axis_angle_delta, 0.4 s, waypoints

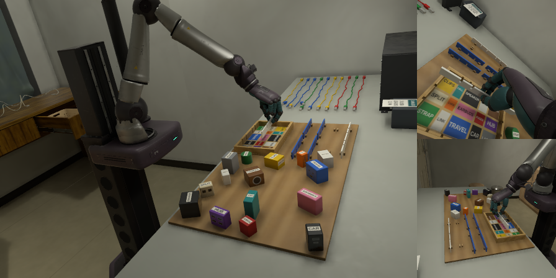R 494 242 874, 0 0 -100, 100 0 0, 0, tips 15 39 124, 23 53 125, 6 53 125, -10 43 57, -21 39 55. Base. Camera 861 -785 1300, -49 77 -40, 87 47 -17

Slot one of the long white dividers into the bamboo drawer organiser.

position: -2.1 -0.1 -1.3; rotation: -0.98 0.19 0.08 0.3; gripper: 0.0; thumb: 0.2 1.5 -0.6; index: -0.2 -0.8 -0.3; middle: 0.0 -0.6 -0.3; ring: 0.0 0.0 -0.1; little: 0.1 0.0 0.0
base: 0.0 0.1 0.0
